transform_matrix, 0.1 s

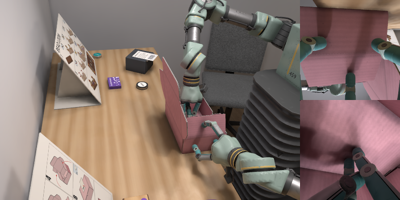R 495 -59 23, 5 25 -97, 3 97 25, 26, tips 0 34 130, 8 9 154, -16 7 156. L 495 98 77, 14 -92 -36, 83 31 -46, 75, tips 0 45 147, 42 -24 147, -39 -21 146. Base. Camera 850 680 675, -21 -79 -57, -97 23 4
right matrix: -0.998 0.026 0.049 0.495 0.037 0.968 0.247 -0.059 -0.041 0.248 -0.968 0.023; gripper: 0.026; thumb: 0.000 0.034 0.130; index: 0.008 0.009 0.154; middle: -0.016 0.007 0.156
left matrix: -0.539 0.830 0.142 0.495 0.233 0.309 -0.922 0.098 -0.809 -0.464 -0.360 0.077; gripper: 0.075; thumb: 0.000 0.045 0.147; index: 0.042 -0.024 0.147; middle: -0.039 -0.021 0.146
base: 0.000 0.000 0.000

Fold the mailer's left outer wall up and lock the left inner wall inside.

right matrix: -1.000 0.030 0.004 0.488 0.030 0.972 0.233 -0.058 0.003 0.233 -0.972 0.006; thumb: 0.000 0.033 0.130; index: 0.013 0.013 0.155; middle: -0.010 0.012 0.155
left matrix: -0.534 0.839 0.105 0.496 0.262 0.282 -0.923 0.095 -0.804 -0.465 -0.371 0.076; gripper: 0.077; index: 0.043 -0.026 0.147; middle: -0.039 -0.023 0.146
